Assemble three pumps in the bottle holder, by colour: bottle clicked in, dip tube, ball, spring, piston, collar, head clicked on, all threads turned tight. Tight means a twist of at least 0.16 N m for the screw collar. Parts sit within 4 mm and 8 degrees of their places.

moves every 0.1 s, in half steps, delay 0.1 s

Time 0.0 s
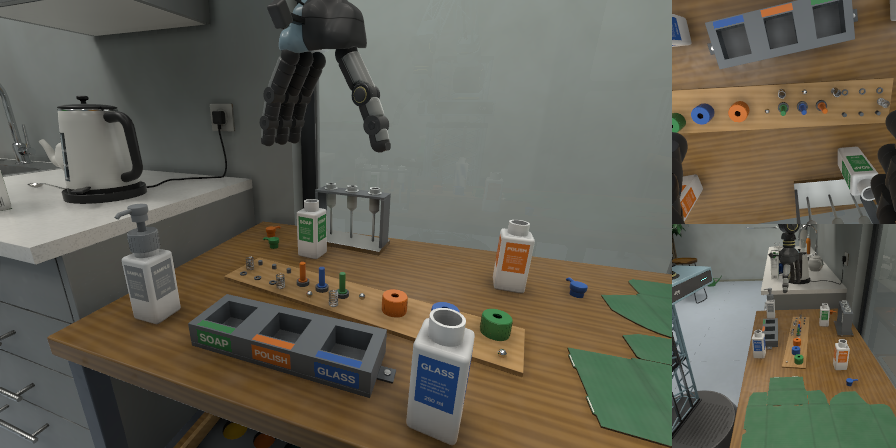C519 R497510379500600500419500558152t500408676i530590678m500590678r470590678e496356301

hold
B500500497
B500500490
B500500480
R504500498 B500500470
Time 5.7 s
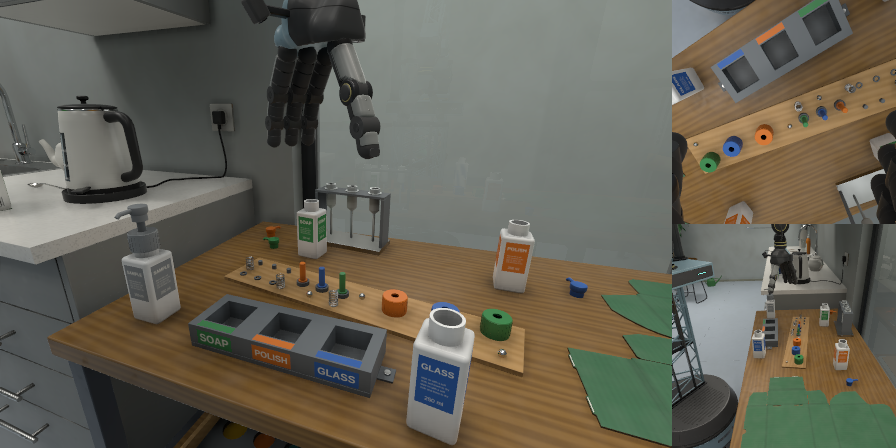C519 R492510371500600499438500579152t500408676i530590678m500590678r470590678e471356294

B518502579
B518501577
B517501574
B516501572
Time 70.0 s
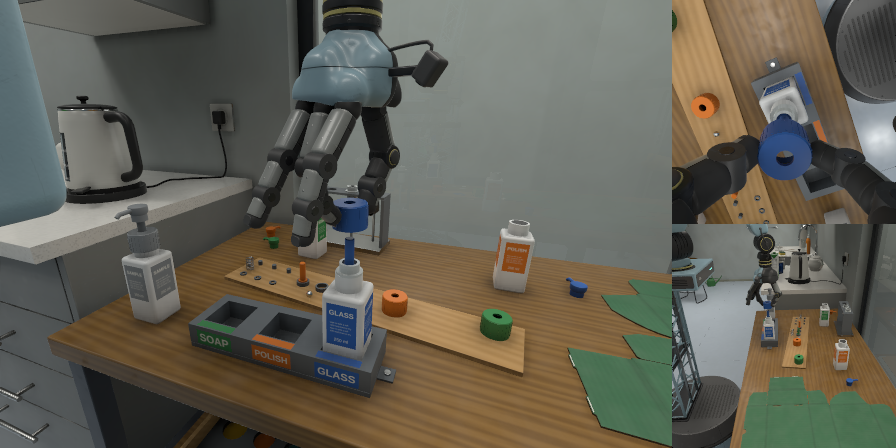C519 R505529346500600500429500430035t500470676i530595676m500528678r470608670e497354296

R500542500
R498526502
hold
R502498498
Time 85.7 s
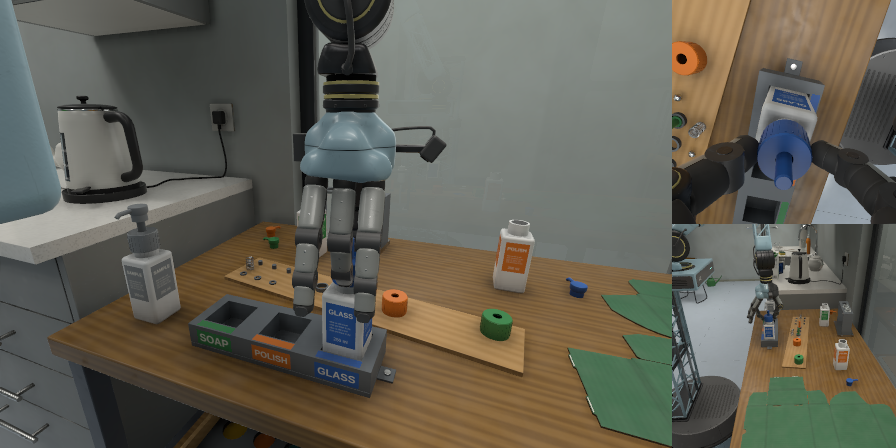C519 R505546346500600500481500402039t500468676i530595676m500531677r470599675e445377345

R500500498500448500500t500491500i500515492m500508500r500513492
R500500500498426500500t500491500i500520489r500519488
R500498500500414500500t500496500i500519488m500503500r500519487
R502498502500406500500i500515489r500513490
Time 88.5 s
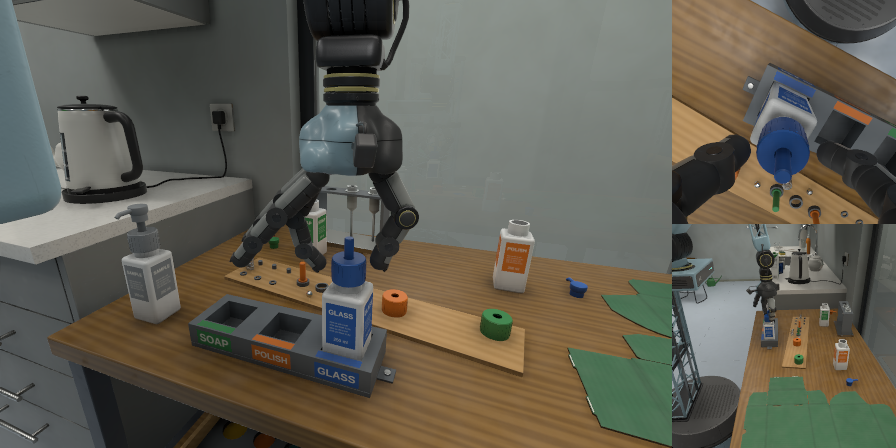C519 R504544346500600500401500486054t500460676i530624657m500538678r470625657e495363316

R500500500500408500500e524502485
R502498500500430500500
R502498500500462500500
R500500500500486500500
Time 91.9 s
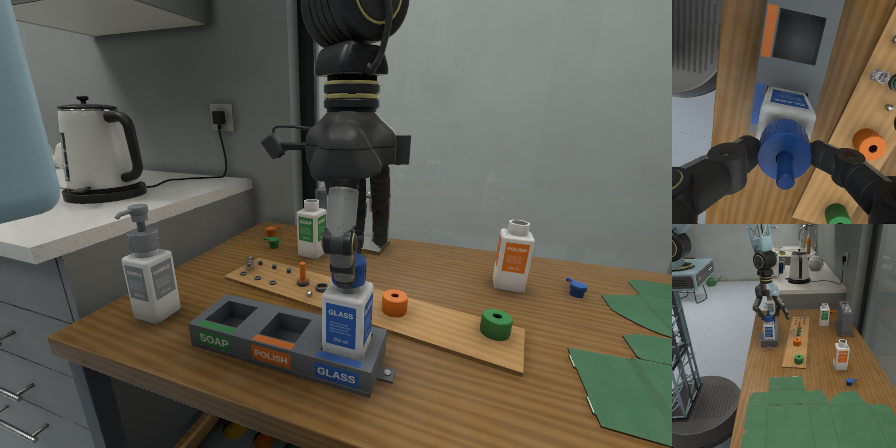C519 R505546346500600500531500595034t500471675i530595676m500528677r470596676e482365326

R500504500500612500500e459510528
R500504500500610500500
R500504500500610500500
R500504500500610502500e452516531
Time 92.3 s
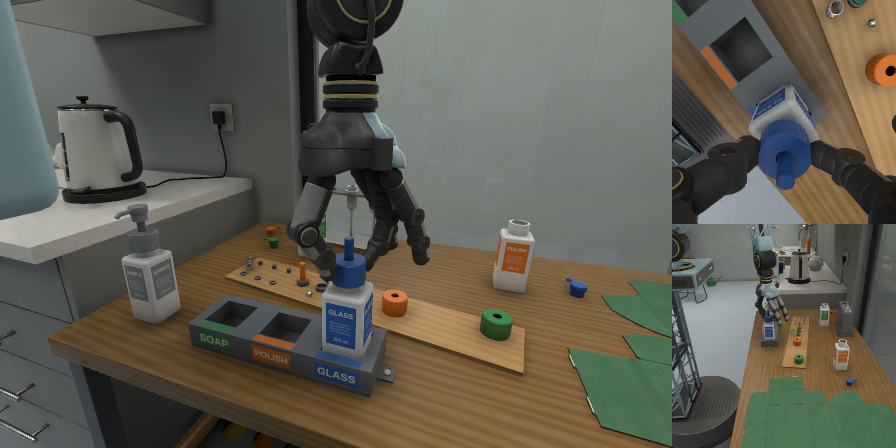C519 R505546346500600500594500535034t500471675i530594677m500528677r470595677e471367332

R500504500500594502500
R500504500500574500500
R500504500500542500500
R500504500500516500500
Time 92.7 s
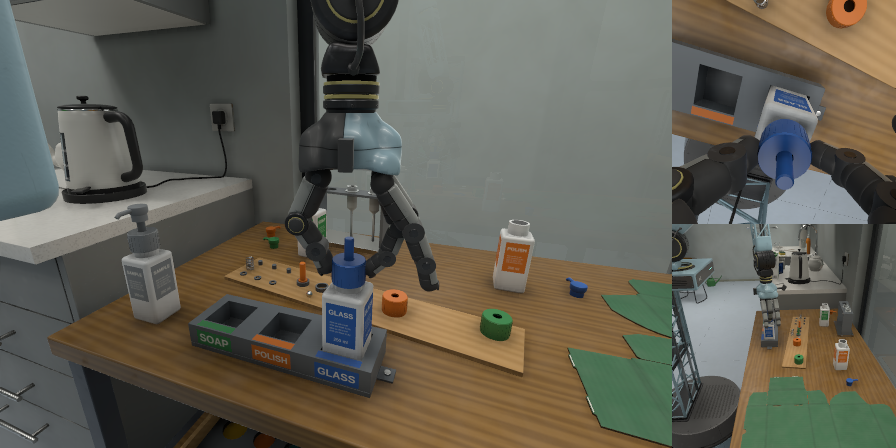C519 R505546346500600500599500484034t500471675i530594677m500528677r470595677e465368335

hold
hold
hold
hold
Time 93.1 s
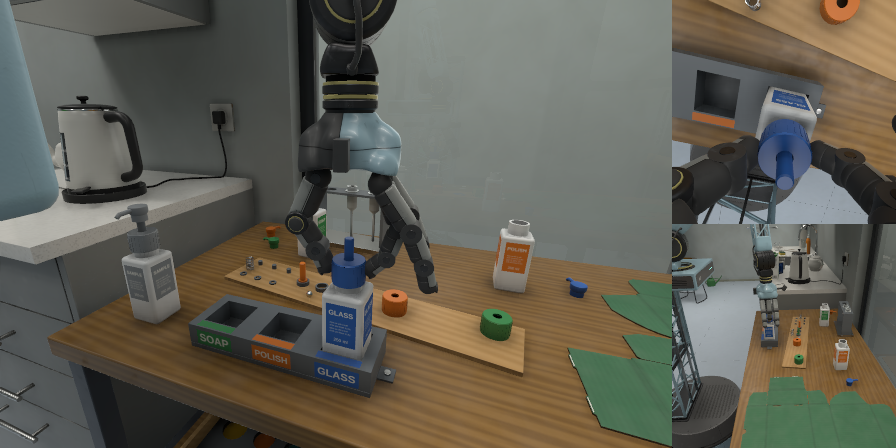C519 R505546346500600500598500482034t500471675i530594677m500528677r470595677e464369336

hold
hold
hold
hold
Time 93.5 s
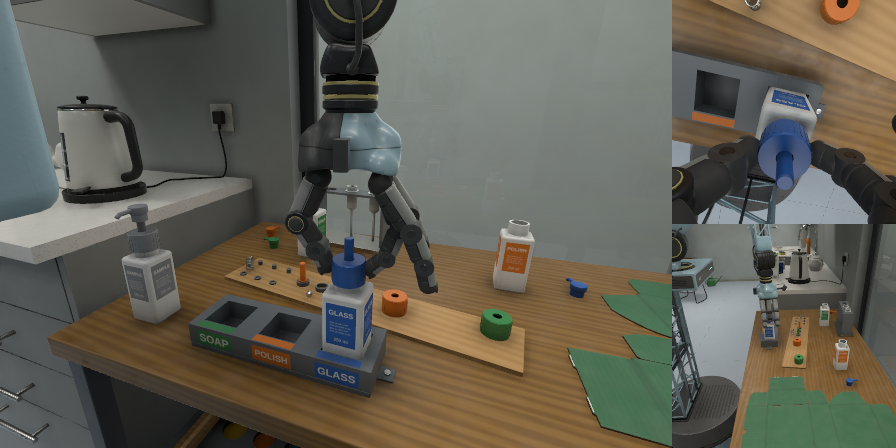C519 R505546346500600500598500482034t500471675i530594677m500528677r470595677e464369336

hold
R500504500500510500500
R500504500500518500500
R500504500500522502500
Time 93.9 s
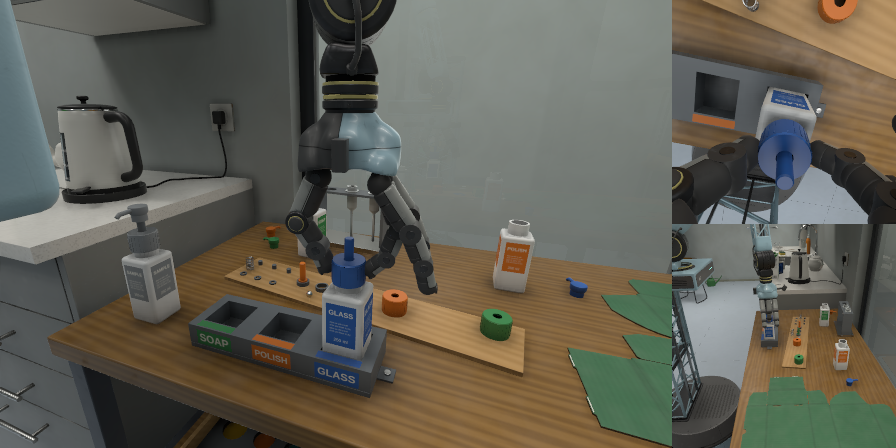C519 R505546346501600500598499478034t500471675i530594677m500528677r470595677e464369336

R502504500498522502500
R502504500498516500500
R500504500500508500500
hold
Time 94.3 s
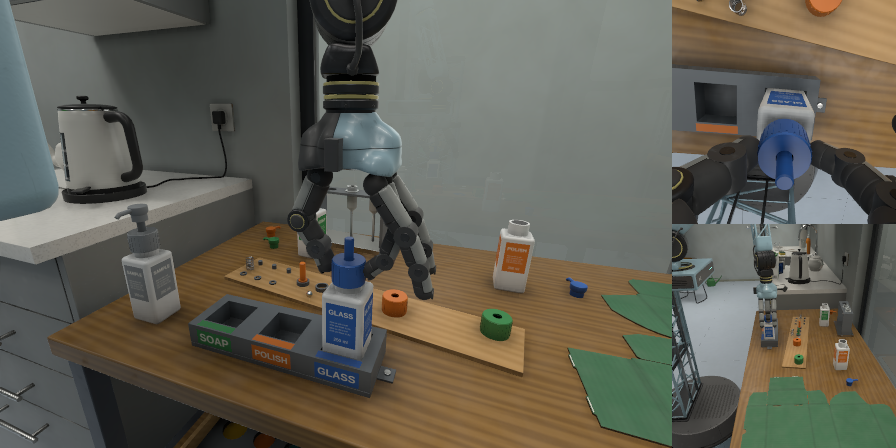C519 R505546346500600500595499468034t500471675i530594677m500528677r470595677e461370337

hold
hold
Rt500511497m500484495
Rt500502499m500496499
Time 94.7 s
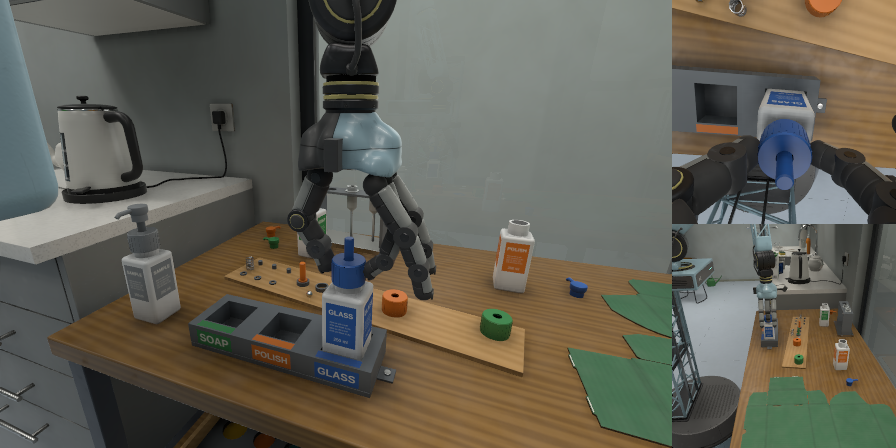C519 R505546346500600500595500468034t500471675i530594677m500528677r470595677e462369337

R500506500t500499500m500500501
Rm500501500
Rt500499500
R500498500
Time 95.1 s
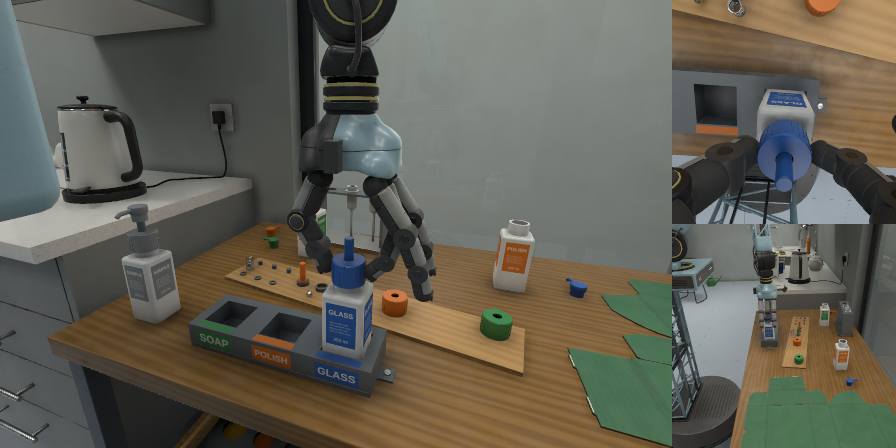C519 R505547346500600500594500467038t500469675i530594677m500530678r470595677e462370337

R500472500t500496500m500502500
R502442500t500492500i500513493m500507500r500512493
R515414504t500492500i500517491r500517491e436458456
R532404512500498500500t500495500i500517490m500504500r500517490e440462458
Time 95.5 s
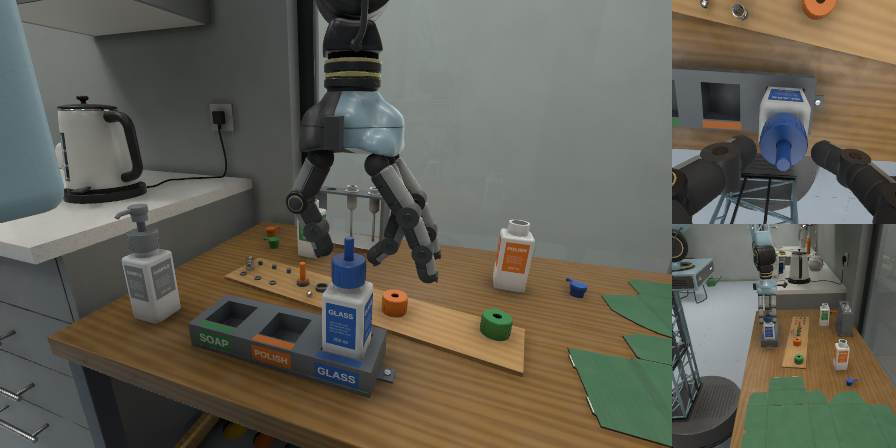C519 R505539346500600500594500466047t500464676i530601673m500534678r470601673e458366334

R567426529498496500500t500498500i500516489r500516489e477486483
R596460541498494500500i500514490r500512491e518514516
R618488549498492500500i500510492r500510492e544536540
R618496551500492500500
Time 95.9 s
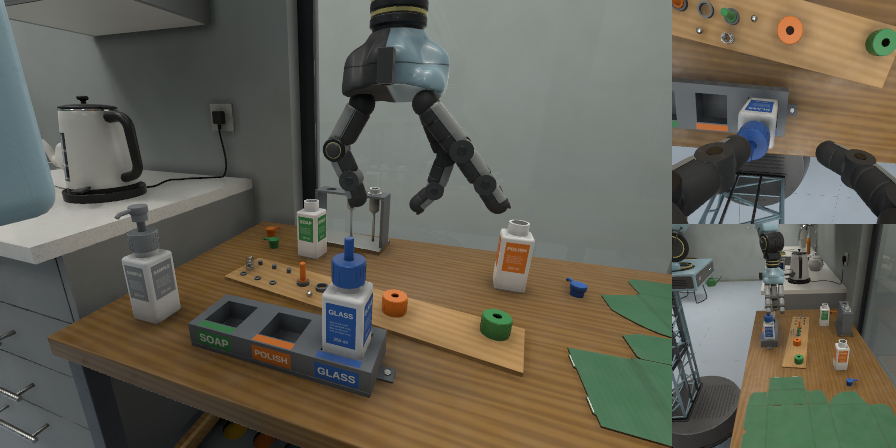C519 R520526353500600500595500469053t500461676i530622660m500537678r470621661e453363330

R615498547500494498500i500502498r500503497
R616500549502494498500i500504497
R618500549502494500500
R616500549502494500500i500502498r500503497
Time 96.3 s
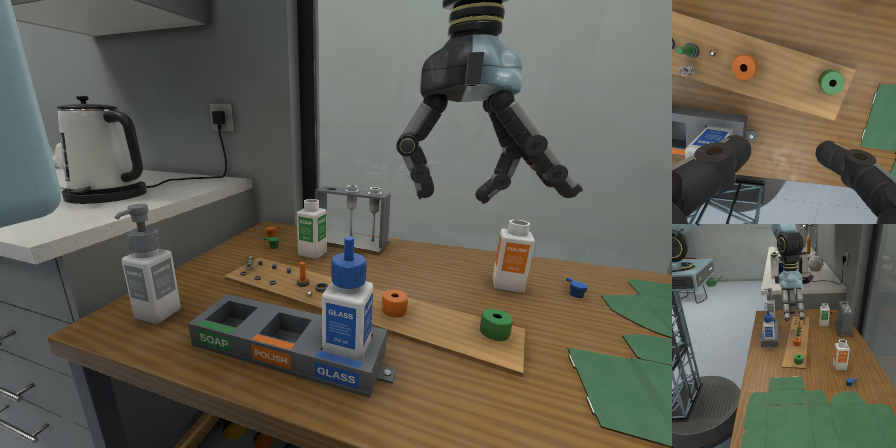C519 R544526363500600500597500474053t500461676i530623658m500537678r470622659e465372339

R616500549500494498500r500504496
R614504549500492498500e565560534
R614516549502494500500e571566531
R611530546502494500500
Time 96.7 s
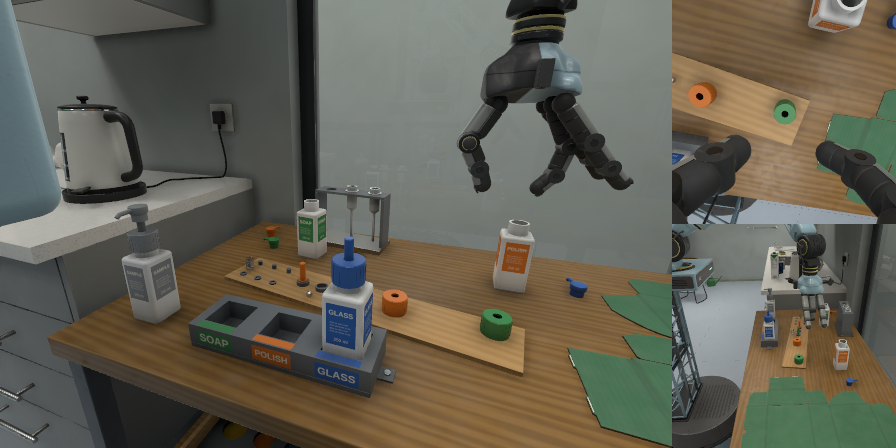C519 R568526373500600499598500479053t500461676i530625657m500537678r470622660e479384346

R605550544502494498500
R596566541504494497500
R588578539504494497500
R588582537504494497500
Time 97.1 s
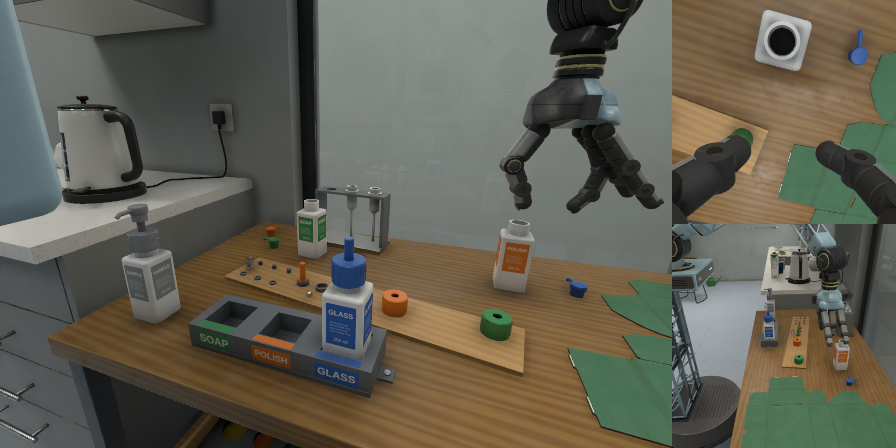C519 R589537382499600499599501483053t500461676i530625657m500537678r470622660e496401351

R586586537502494498500
R584586537502494498500e573612504
R580582536504494497500e568612499
R571572531504494497500
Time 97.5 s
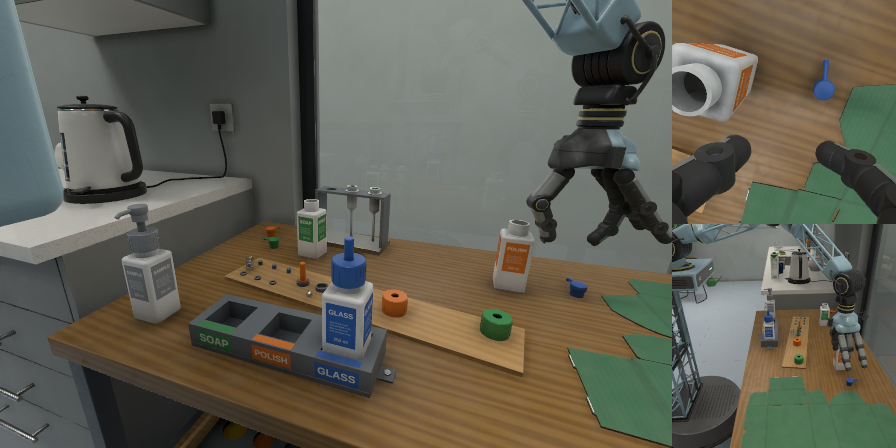C519 R609556390499600499599501488053t500461676i530625657m500537678r470622660e516429353

R554554523
R534536516502498498500
R517518510
hold
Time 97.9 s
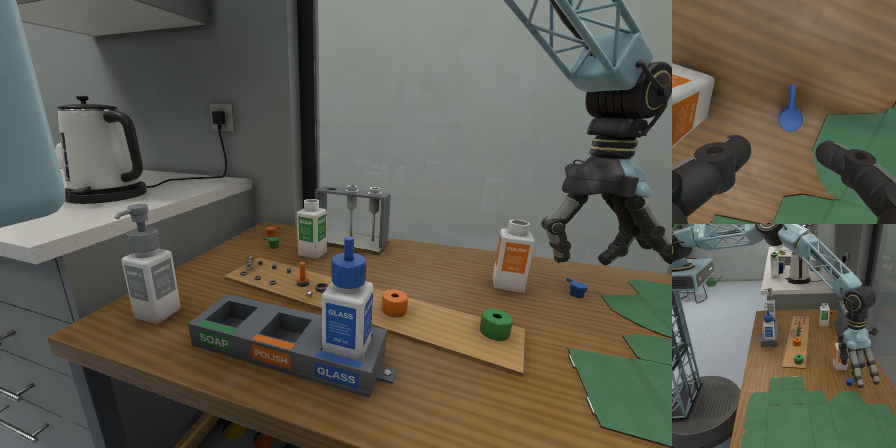C519 R617565393500600499600500490053t500461676i530625657m500537678r470622660e523441351

R500498502502500500500
hold
hold
hold
R506524501t500503500m500497500r500503497
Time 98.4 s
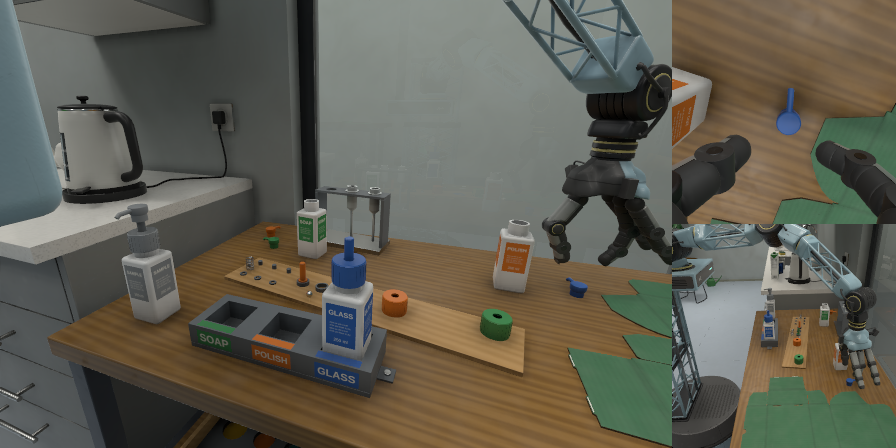C519 R617565393500600500600500490053t500461676i530625657m500537678r470622660e524442351

R510548501t500505500m500496500
R510564499m500496500
R504558501t500502500
R498544500t500507499i500495504m500489498r500501499
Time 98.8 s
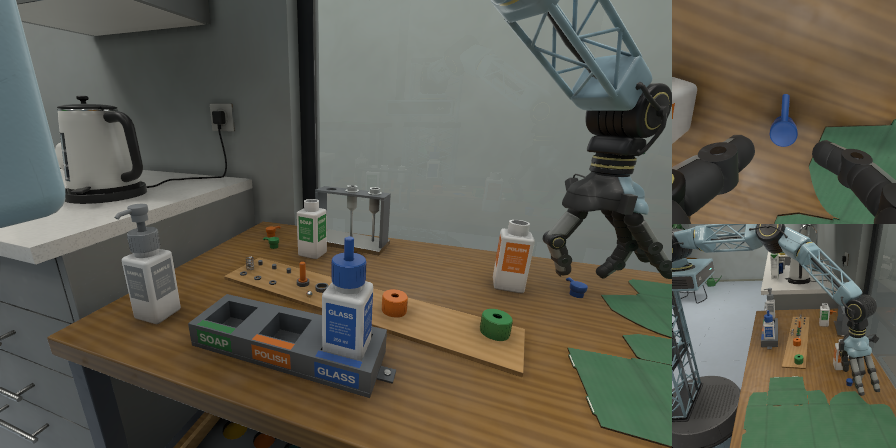C519 R619573394500600499600500490046t500464676i530625657m500533678r470621660e526449350

R500530500t500501500i500499500m500500501r500504496
R502516500t500507499i500498502m500491498r500502498
Rt500499501i500503498m500504501r500503497
hold
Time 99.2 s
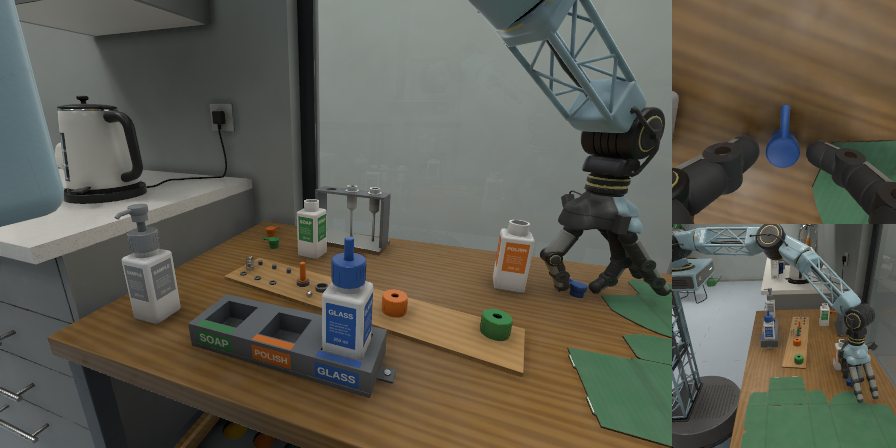C519 R619580394500600499600500490037t500468675i530623658m500528677r470620661e528455349

Ri500501499r500503497
Rt500498500r500506494
hold
Ri500503498
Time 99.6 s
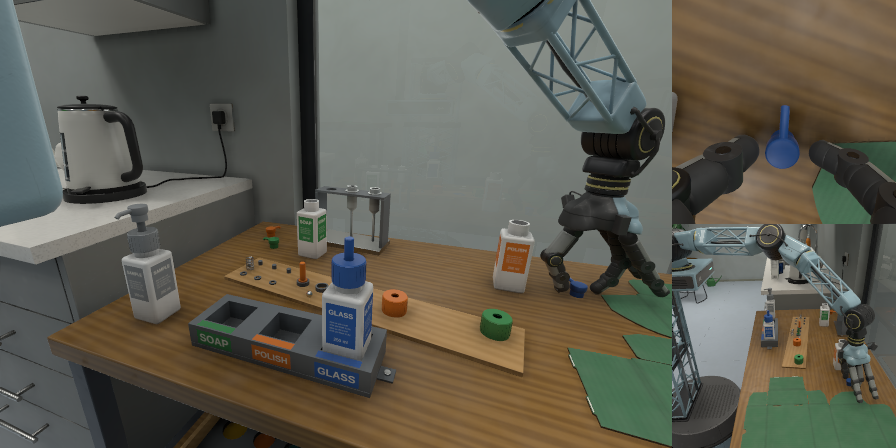C519 R619580394500600500600500490041t500467676i530623659m500531678r470618663e528455349

hold
Rt500502500i500502498m500499500
Rt500505500m500495500
R500502500
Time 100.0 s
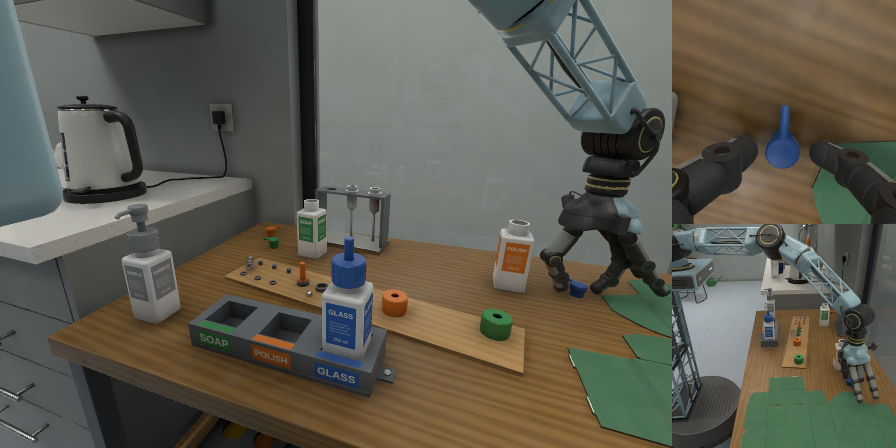C519 R619580394500600500600500490042t500466676i530625657m500531678r470619662e528455349

Rt500505500m500495500
Rt500505500m500495500
Rt500505500m500495500
Rt500505500m500495500
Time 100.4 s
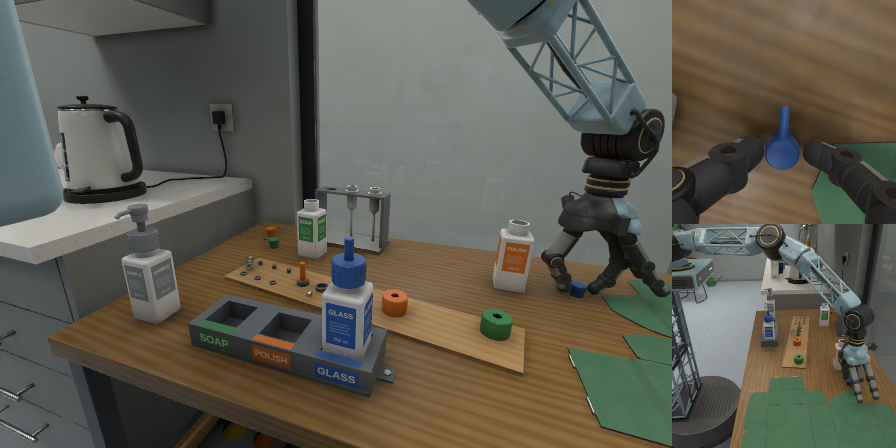C519 R619580394500600500600500490030t500472676i530625657m500525678r470619662e528455349

Rt500505500m500495500
Rt500504499i500499501m500493498r500505495
Rt500512495i500494505m500480492r500502498
R498496500500498500500t500521491i500493506m500468485r500498501
R496470499500494500500t500522490i500493506m500466483r500495504
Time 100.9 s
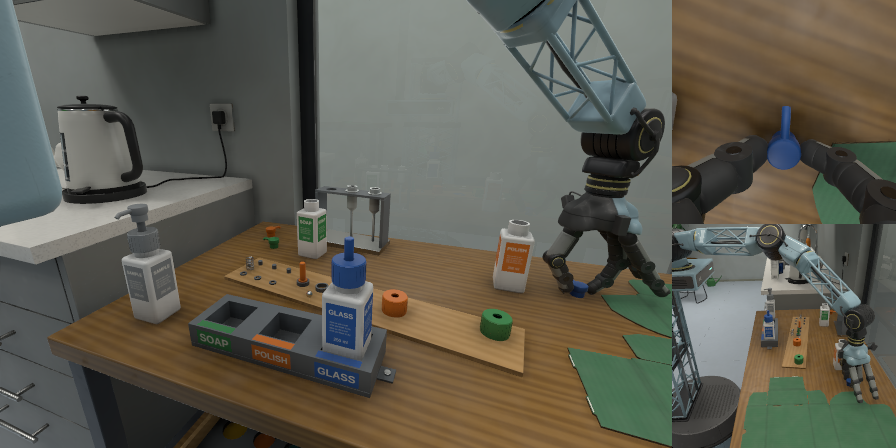C519 R619580394500600500600500490023t500476676i530623658m500522678r470618663e528455349

R489436495500484500500t500523491i500492506m500465483r500495504
R477406491502464500500t500522491i500492506r500497502e469404510
R464392485500446500500i500492506r500498502
R457384484498436500500i500492505r500498501
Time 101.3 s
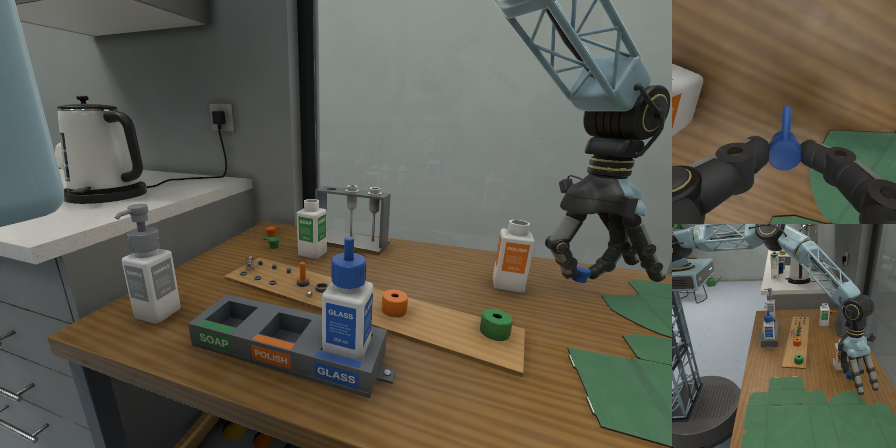C519 R616569393500600501600500504021t500477675i530614666m500521678r470611669e524443350

R457380482498434500500i500492505r500498501
R455380480498430500500
R449384479498428500500i500494503
R434402473498426500500
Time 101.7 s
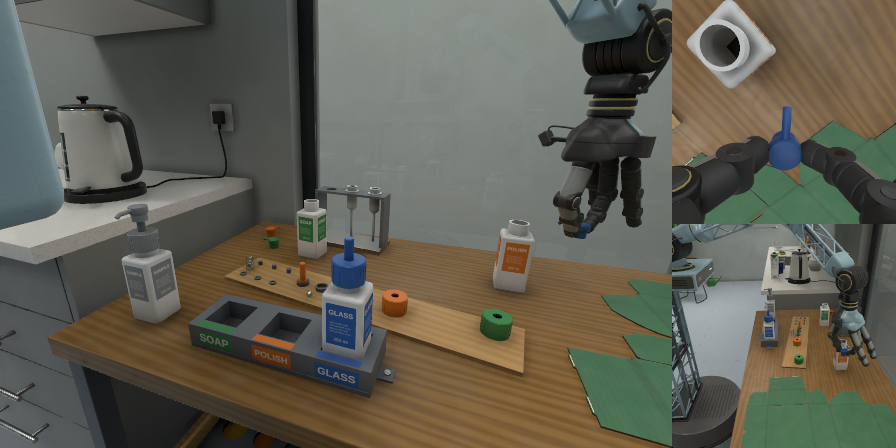C519 R608545389501600501587499549021t500477675i530605672m500521678r470604673e516417348

R417424465498426500500i500496502e447388467
R400452459498426500500i500496502
R389476453496428501500
R382494449496430503500
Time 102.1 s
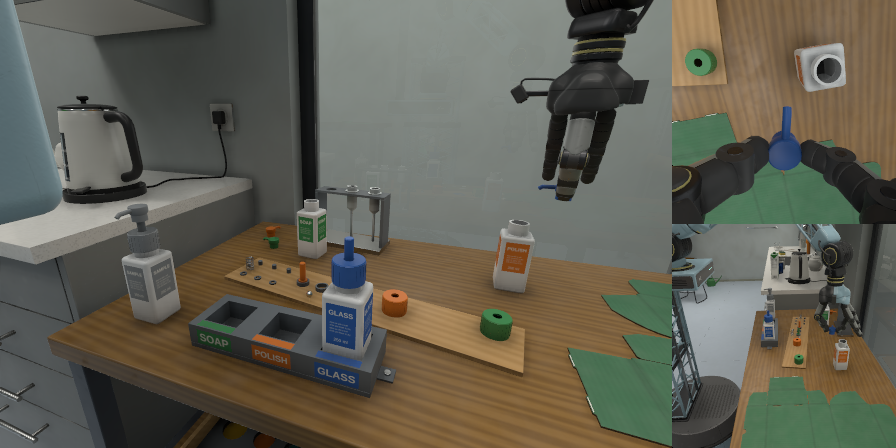C519 R591529382501600501551498586021t500477675i530599675m500521678r470603673e506392340

R382500451498430502500i500497501r500505497
R380500452498432500500
R380500450498432500500
R380500450498432500500
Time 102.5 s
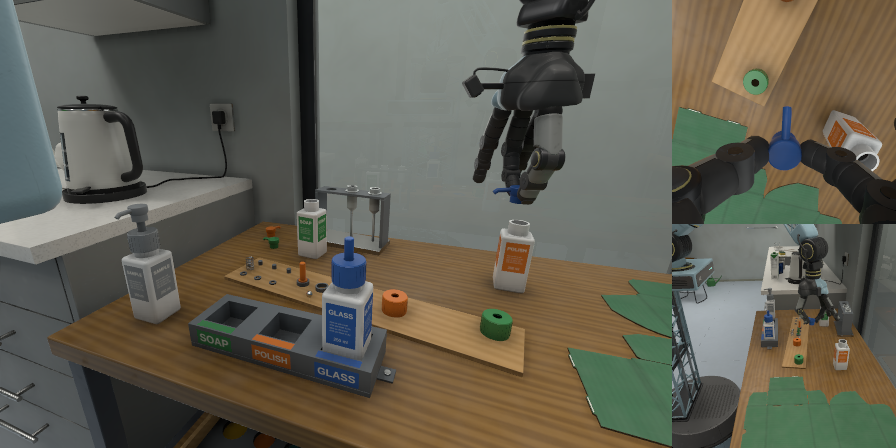C519 R567528372501600501503499600021t500477675i530595676m500521678r470606672e497376330

R382500449498432502500e464448456
R382500451498432502500e464452458
R381500454498432500500e468456456
R382500451498434500500e470460456
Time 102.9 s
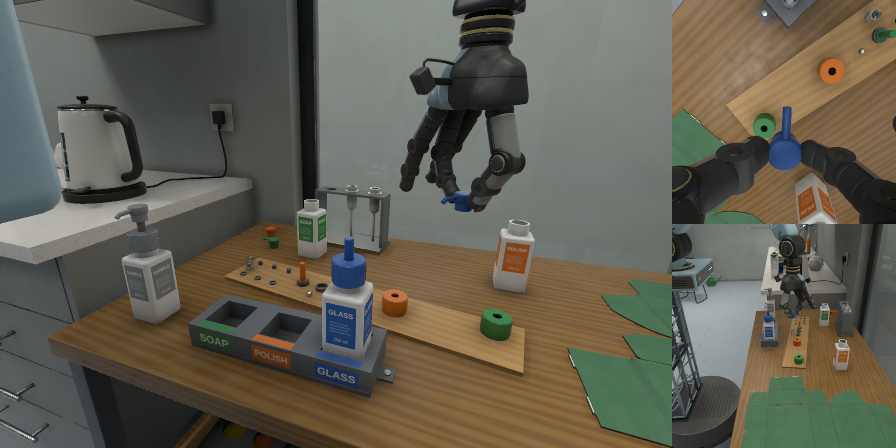C519 R542528362500600501455500589021t500477675i530595676m500521678r470608671e489364320

R382500449498434500500e468464458
R384500451498434502500e471468462
R391500454498438502500
R417506465498452502500
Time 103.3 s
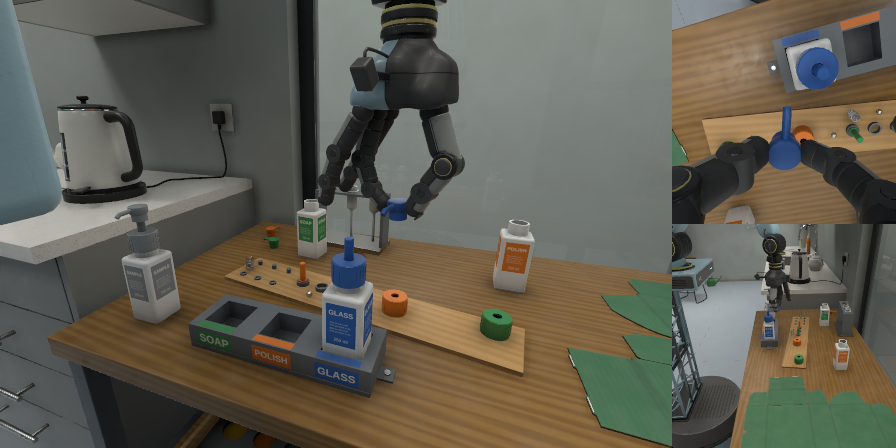C519 R517528352501600500418500557021t500477675i530595676m500521678r470608671e483356311

R444514477500468500500
R472514490500484502500
hold
hold
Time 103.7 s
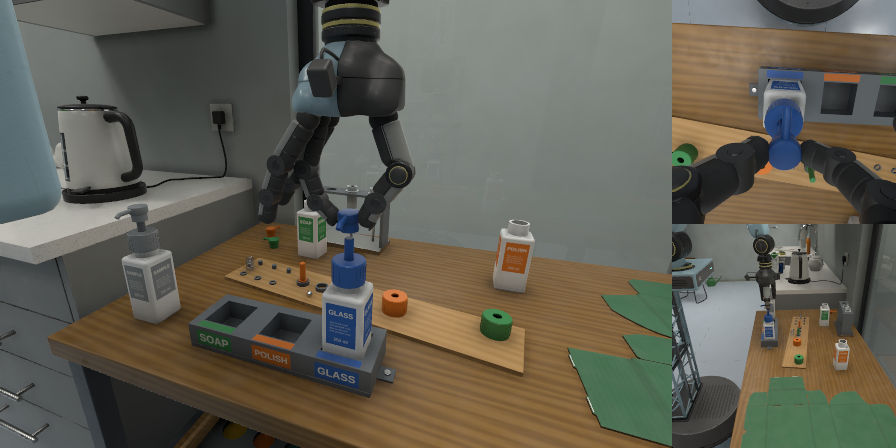C519 R504530346500600500406500534021t500477675i530595676m500521678r470608671e480354309

hold
hold
hold
hold
